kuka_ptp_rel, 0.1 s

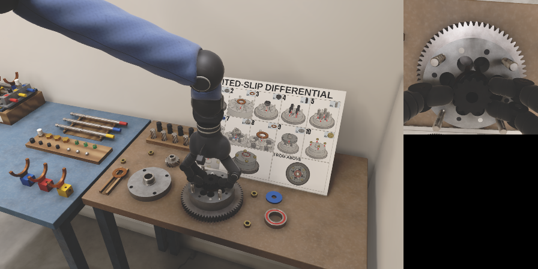R joints 115 9 114 105 57 16 102, 561 -738 864, 0 0 -100, 57 82 0, 39, tips 0 -32 158, 15 30 160, -15 30 160. Torso joints 616. Base. Camera -131 -587 1524, 81 -15 -57, -22 -97 -6

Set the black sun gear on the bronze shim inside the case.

PTP_REL {A1 -0.22, A2 0.10, A3 0.20, A4 -0.17, A5 -0.10, A6 -0.17, A7 0.09}
GRIP(24.1)
